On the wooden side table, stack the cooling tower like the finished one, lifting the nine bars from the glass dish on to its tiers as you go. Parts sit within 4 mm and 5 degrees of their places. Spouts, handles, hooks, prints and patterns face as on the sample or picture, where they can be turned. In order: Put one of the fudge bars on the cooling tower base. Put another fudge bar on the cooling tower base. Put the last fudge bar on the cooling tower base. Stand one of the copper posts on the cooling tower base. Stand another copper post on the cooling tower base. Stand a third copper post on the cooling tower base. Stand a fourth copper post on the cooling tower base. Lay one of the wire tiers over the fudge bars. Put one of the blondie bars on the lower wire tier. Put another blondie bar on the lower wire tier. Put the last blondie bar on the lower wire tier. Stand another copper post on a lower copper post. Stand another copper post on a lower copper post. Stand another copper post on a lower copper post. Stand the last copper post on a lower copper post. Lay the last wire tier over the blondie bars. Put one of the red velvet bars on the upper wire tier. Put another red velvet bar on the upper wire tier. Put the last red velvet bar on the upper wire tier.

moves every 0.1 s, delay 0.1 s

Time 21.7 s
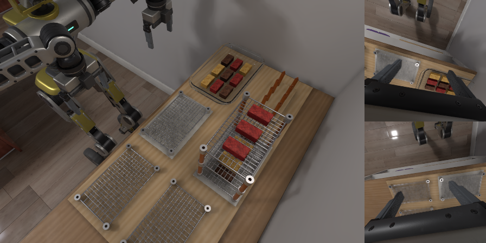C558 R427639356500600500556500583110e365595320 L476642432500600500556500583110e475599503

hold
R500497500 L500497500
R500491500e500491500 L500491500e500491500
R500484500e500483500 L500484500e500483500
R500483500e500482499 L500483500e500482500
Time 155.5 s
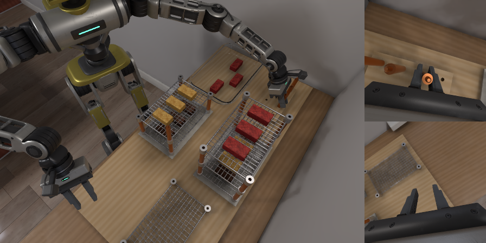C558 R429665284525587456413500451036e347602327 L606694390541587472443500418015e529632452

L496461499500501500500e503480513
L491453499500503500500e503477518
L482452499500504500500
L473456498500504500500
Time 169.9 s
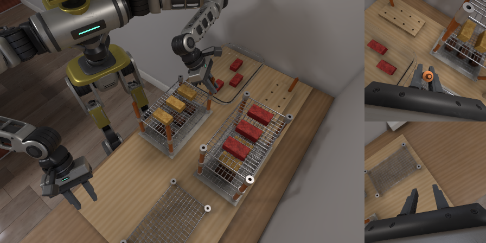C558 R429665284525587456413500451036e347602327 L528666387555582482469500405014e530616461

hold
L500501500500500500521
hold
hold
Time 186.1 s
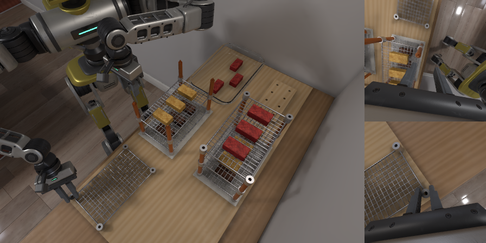C558 R400700296524587456412500452020e325619334 L452644365500600501422499563041e508603408

L478508458
L479515461499501500500
L484529470
L490541480
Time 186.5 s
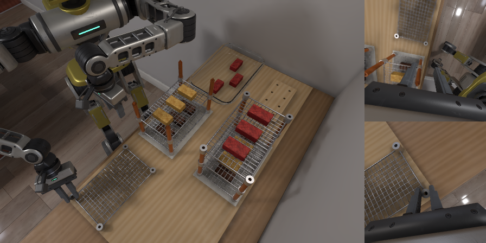C558 R400700295524587456412500452020e325619334 L443649350500600501423500563041e497605399

L494548488499501500500
L496549493
L498547496
L499543498500501500500
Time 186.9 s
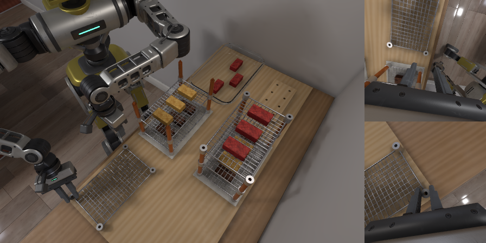C558 R400700296524587456412500452020e325619334 L440673344500600500423500564041e492617394

L500535499
L500525500
L500512500
L500503500
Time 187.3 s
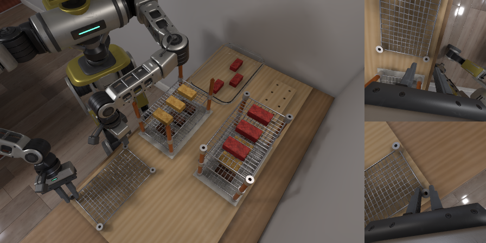C558 R400700295524587456412500452020e325619334 L440684344500600501424500565041e492623394

L500500500
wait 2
Le500483498
Le495469497
Le492465497
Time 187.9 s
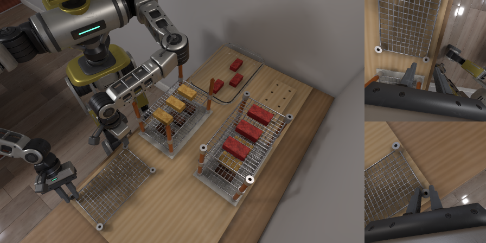C558 R400700295524587456412500452020e325619334 L440684344500600500424500565041e491616394

Le491466499
Le488467499
Le485470499
Le483471500
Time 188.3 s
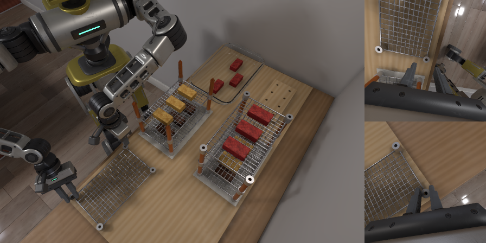C558 R400700296524587456412500452020e325619334 L440684344500600500424500565041e486602393

Le482475500
hold
hold
hold
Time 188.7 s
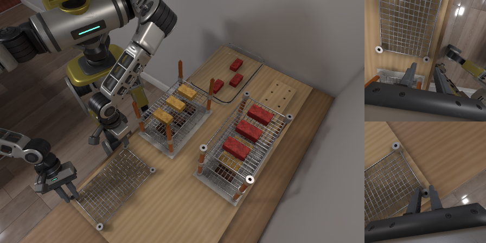C558 R400700296524587456412500452020e325619334 L440684344501600500424500565041e481596393

L500508500
L500517500
L500521500e503517496
L500521500e503518496
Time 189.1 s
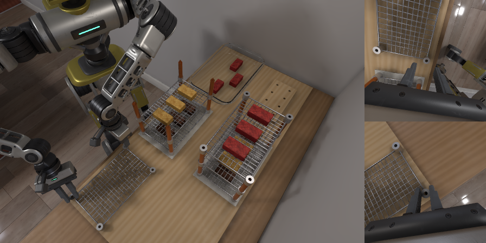C558 R400700295524587456412500452020e325619334 L440689344500600500424500565041e481600392

L500521501e501517496
L500520500e502518497
L500519500e502519497
L500516500e501515498
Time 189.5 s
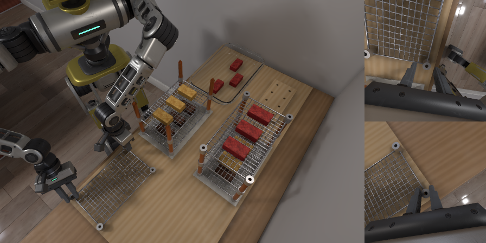C558 R400700296524587456412500452020e325619334 L440698344500600501424500565041e482608390

L500509500
L500503500
hold
hold
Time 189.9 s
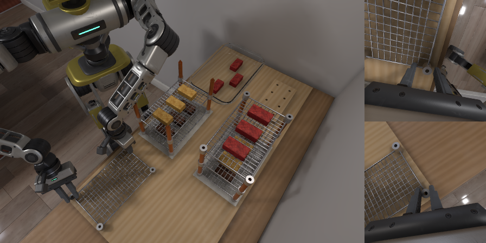C558 R400700296524587456412500452020e325619334 L440702344500600500424500565041e482610390

L498500502
L497499503500500501460
L498499502500500501460
L500500501500500500476
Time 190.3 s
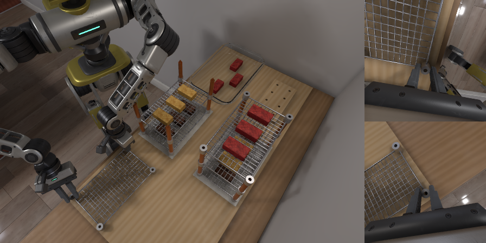C558 R400700296524587456412500452020e325619334 L440702345500600500424500565021e482610390

hold
R500498500 L500498500
R500487500 L500487500
R500474500 L500474500
R500464500 L500463500
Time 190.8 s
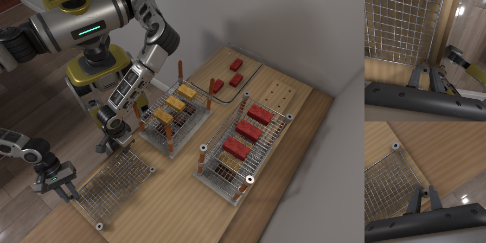C558 R400697296524587457412500452020e323617335 L440698345500600500424499565021e483606391

R500458500 L500458500
R500456500 L500456500
R500456500 L500455500
R500456500 L500455500
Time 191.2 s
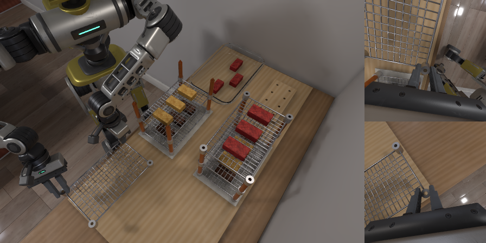C558 R400678296524587457412500452020e319614338 L440679345500600500424500565021e485596395

R500456500e496489504 L500456499
R500456500e498488503 L500456499
R501456500e499489502 L500456500
R502456502e501488501 L501456501
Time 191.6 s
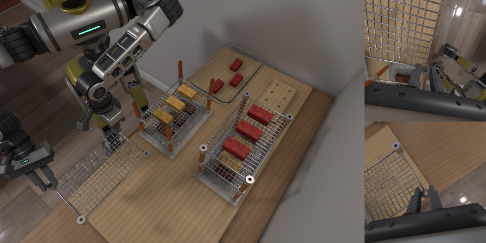C558 R400658296524587457412500452020e318609340 L440660345500600501424500565021e485587399

R505457505 L504457504
R513464515 L512464514
R521473525 L520473525
R528485532 L526485533e528485532
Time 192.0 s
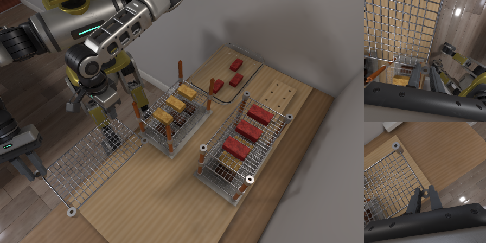C558 R404641300523587456412500452020e322603338 L443642350500600500424500565021e491579407

R531495536500499499500 L529494536e531489535
R532500537 L530499537500500500500e532494536
R532500537500498500500 L530500538e531498538
R532500538 L530501538500499500500e529501540
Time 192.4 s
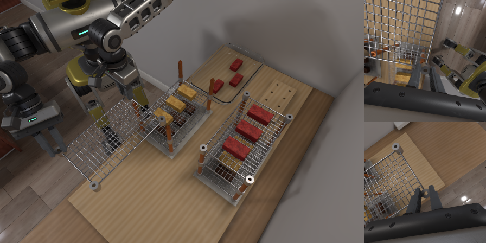C558 R418639316524587456412500452020e335595333 L456639365500600500423500564021e504576423

R532500538 L530501538e527503541
R532500538 L531501538e525505543
R532500538 L531500538e523508545
R531500538500498500500 L530500538e520511546
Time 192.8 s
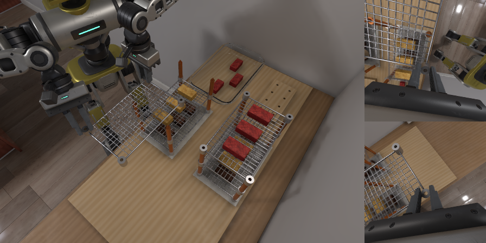C558 R432639332524587456413500451020e354586332 L470640382499600500423499564021e516579442

R531500537 L530501537e517513548
R532500537 L530501537
R532501537e546487513 L530502537499499499500
R529503535e543490515 L528504535
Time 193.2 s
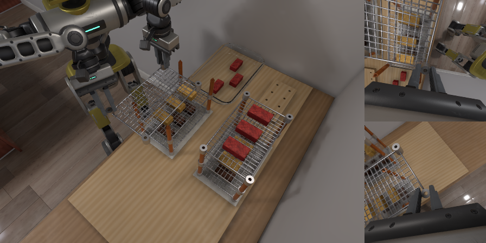C558 R446639348524587456413499450020e375580335 L484639399499600500423499563021e523586463

R526505531e538494514 L524506531
R519507522 L517508522
R511509513500499500500 L510510512500500500500
R505506505 L504507505
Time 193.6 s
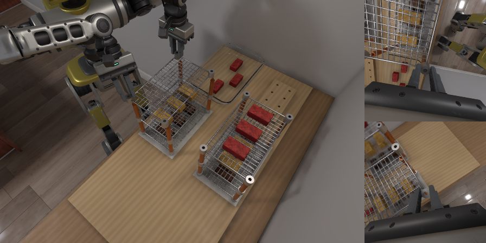C558 R456642360524587456413499450020e388579340 L494642411500600500422500563021e525596476

hold
R500499500
hold
hold
R500500499 L500503498
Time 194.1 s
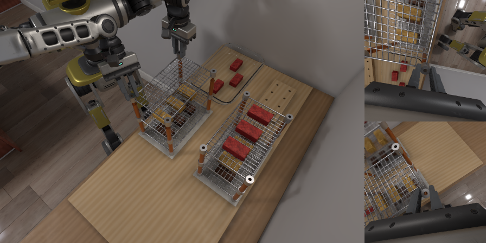C558 R457643361524587457413499450020e389579340 L494643412500600500422500563021e525596477

R500502499499500499500 L500505498498501500500
R500503499 L500506498
R499503500 L500506498
R500504499 L500507498
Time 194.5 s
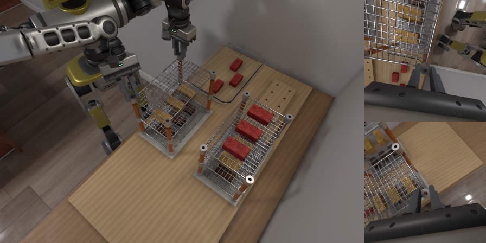C558 R457644361524586455413499451020e390579340 L495645411500600499423500564021e525597477

R500505499500499500500 L499507499
R500504500 L499507499
R500504500 L499506499
R500504500 L500505499
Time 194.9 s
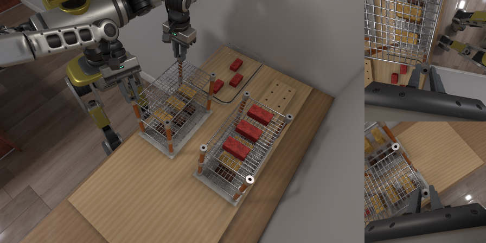C558 R457646361524586455413499450020e390580340 L495648411500600499423500563021e525598477

L499504499
L499502499
hold
hold
R500500499500499500516 L499501499499500500515
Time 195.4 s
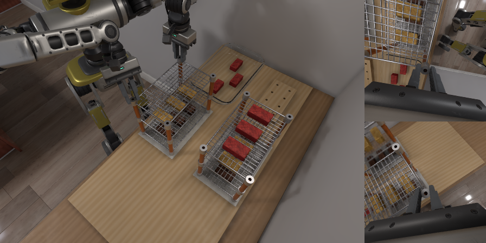C558 R457647361524586455413499450020e391580340 L495649411500600499423501564021e525599477

hold
L500501500500500500500
hold
hold
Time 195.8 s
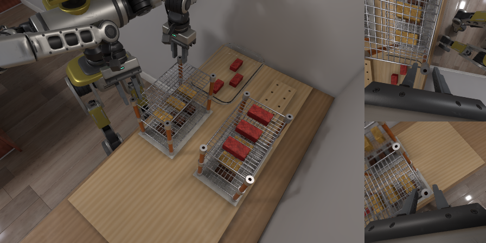C558 R457647361525586455414499450036e391580340 L495649411500600498423501564036e525599477

hold
R499490499 L501489500
R497480497 L504481503
R488476488 L517490512
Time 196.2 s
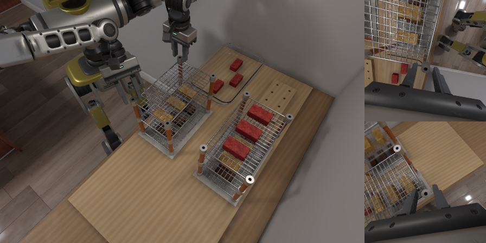C558 R456643360525586455414499450036e388579340 L496644412500600498423501564036e525598478

R479479477 L531506521500499500510
R472487470 L536519525
R469494467500500500540e453505487 L536525525
R468498466500500500540e452508490 L536527524
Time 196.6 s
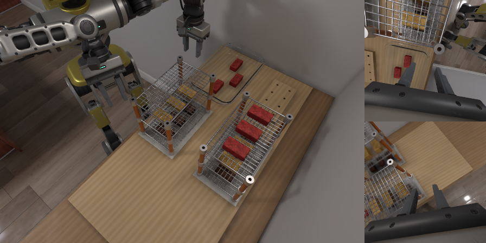C558 R446637350525586456414499450038e375579336 L508649420499600498422501563046e524608488

R468499466500501500527 L536528525501500499500
R468499466 L536528525
R468499467 L535528524
R468499467 L535528524501499500500
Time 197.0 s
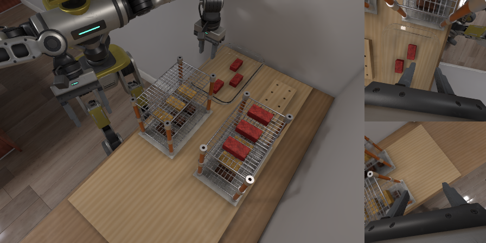C558 R430636333525586456413500450080e349587332 L526663432500600499422500563046e517624503

R470499469 L536528524
R476499474e468513505 L536527524
R482499481e478508505 L536527524
R491499490 L536528524e493506507
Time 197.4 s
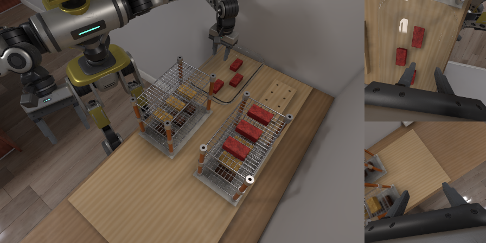C558 R419636322525586456413499450080e334593334 L542675443499600499422499562046e512628508

L536527524e496504504
L536527524e499501501
L534526523501499499500e502497498
R500500500 L529522519e505492496
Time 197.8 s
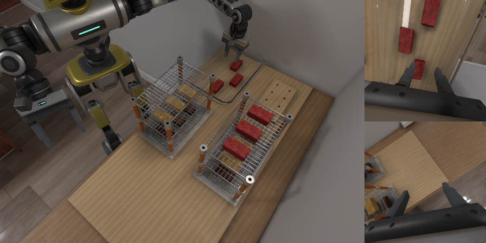C558 R418635321525586456413499450080e334593334 L558687453499600500421499562046e512628508

L522516514
L512508508
hold
hold
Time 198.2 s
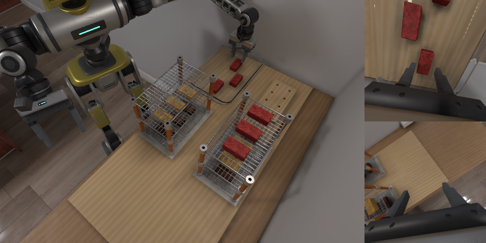C558 R418636321525586456413499450080e334594334 L564692457500600500421499562046e513626507

L500500499
L500502499
L500508499
L500514499500501499500
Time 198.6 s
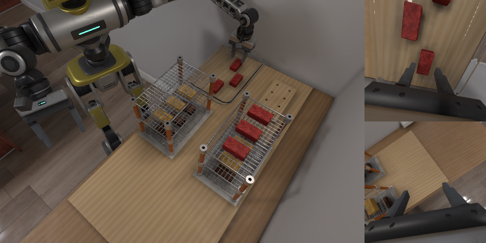C558 R418636321525586456413499450080e334594334 L564693457500600500421500562046e513626507

L501516499e504492497
L500516500500500500500e504491496
L500515500
L500512500
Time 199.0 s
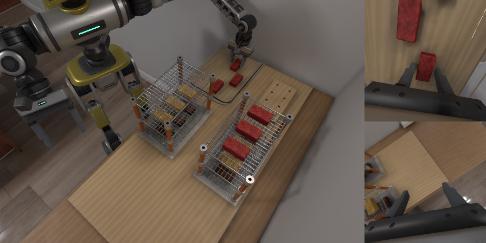C558 R418636321525586455413499450080e334593334 L564700457500600500422500562046e515623505

L500507501
L500502500
hold
L500500500500500500497
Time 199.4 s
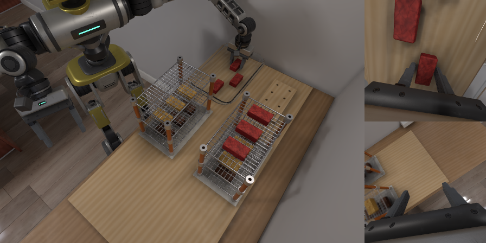C558 R418636321525586456413499450080e334593334 L564702457500600500422500562046e515623504

L500500500500500500496
hold
L500500500500500500497
hold
